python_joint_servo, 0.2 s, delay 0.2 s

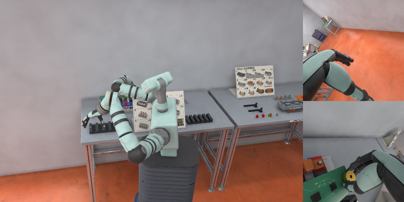R joints 107 22 120 103 -114 -58 72, 280 -609 132, 0 -1 -100, -78 -62 0, 17, tips 13 24 104, 21 54 105, 5 54 105. L joints 115 95 -54 109 145 -124 89, 400 300 456, 0 0 -100, -100 0 0, 81, tips 13 10 103, 18 -89 104, 3 -90 105. Torso joints 243. Base. Camera 89 1380 1287, 2 -85 -52, -100 -4 4
right.servo_j([1.874, 0.390, 2.091, 1.795, -1.988, -1.006, 1.255])
right.gripper.move(0.017)
right.move_thumb(0.013, 0.024, 0.104)
right.move_index(0.021, 0.054, 0.105)
right.move_middle(0.005, 0.054, 0.105)
left.servo_j([2.009, 1.650, -0.944, 1.910, 2.528, -2.168, 1.547])
left.gripper.move(0.081)
left.move_thumb(0.013, 0.010, 0.103)
left.move_index(0.018, -0.089, 0.104)
left.move_middle(0.003, -0.090, 0.105)
torso.move(0.243)
base.move(0.000, 0.000, 0.000)

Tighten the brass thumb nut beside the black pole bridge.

right.servo_j([1.824, 0.469, 2.089, 1.603, -2.013, -1.324, 1.750])
right.gripper.move(0.002)
right.move_thumb(0.016, 0.053, 0.091)
right.move_index(0.017, 0.038, 0.099)
right.move_middle(0.004, 0.039, 0.098)
left.servo_j([2.003, 1.648, -0.944, 1.910, 2.522, -2.162, 1.543])
torso.move(0.244)
